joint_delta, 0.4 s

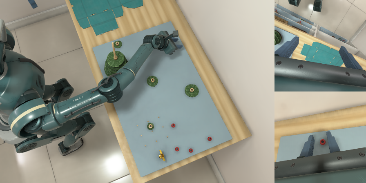R joints 96 15 -114 41 -107 41 52, 791 -211 61, 76 -11 -64, -15 -99 -1, 34. L joints 160 45 -110 102 -36 111 -121, 287 209 345, 0 0 -100, 0 100 0, 110. Torso joints 259. Base. Camera 259 -613 1116, 19 27 -94, 82 -58 0

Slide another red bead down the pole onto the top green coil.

R492498498498494494507494 B500500500
